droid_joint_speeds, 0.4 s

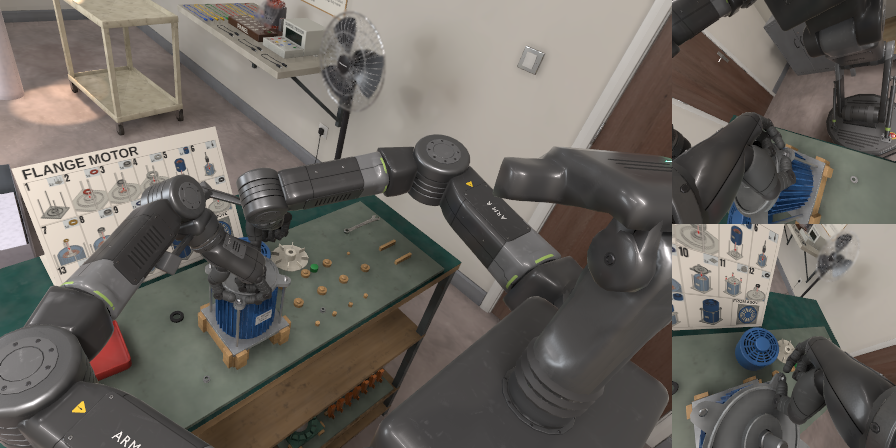R joints 101 12 -102 85 71 -97 117, 530 -53 1042, -4 5 -100, 69 -72 -7, 6, tips 18 32 106, 18 62 108, 7 44 74, -10 40 66, -21 39 60. L joints 88 26 -85 80 124 -85 -78, 433 47 1042, -1 -2 -100, 66 75 -2, 5, tips 18 -33 106, 18 -62 108, 6 -43 73, -10 -42 63, -22 -40 57. Torso joints 349. Base. Camera -4 337 1664, 52 -59 -62, -64 -75 17

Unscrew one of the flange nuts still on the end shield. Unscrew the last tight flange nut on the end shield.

[0.00, 0.00, 0.00, -0.01, 0.00, 0.00, -0.01, 0.99, 0.000, 0.012, 0.000, 0.004, -0.015, 0.000, 0.000, 0.000, 0.000, 0.000, 0.000, 0.000, 0.000, 0.000, 0.000, 0.00, 0.00, 0.00, -0.01, 0.00, 0.00, -0.01, 0.99, -0.002, -0.010, 0.000, 0.000, 0.012, 0.000, 0.000, 0.000, 0.000, 0.000, 0.003, 0.009, 0.001, 0.003, 0.006, 0.000, 0.000, 0.000, 0.000]
